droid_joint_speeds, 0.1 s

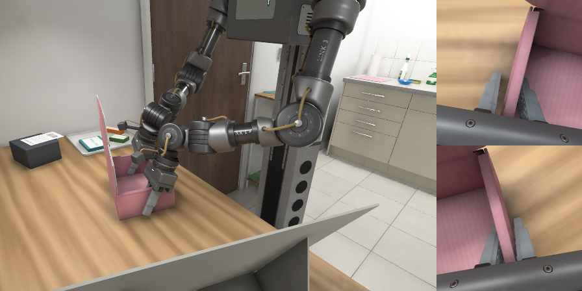R joints 22 5 -59 71 7 -68 52, 520 -61 22, 45 -7 -89, -2 -100 7, 15. L joints 17 16 -49 81 3 -67 50, 516 169 23, 45 11 -89, 7 -99 -9, 24. Torso joints 945. Base. Camera 612 764 468, -42 -82 -40, -90 43 6

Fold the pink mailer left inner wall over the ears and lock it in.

[-0.01, 0.02, -0.01, 0.03, 0.01, -0.01, 0.00, 0.87, 0.00, 0.01, -0.03, 0.02, 0.04, -0.01, 0.00, 0.78, 0.002, 0.000, 0.000, -0.01]
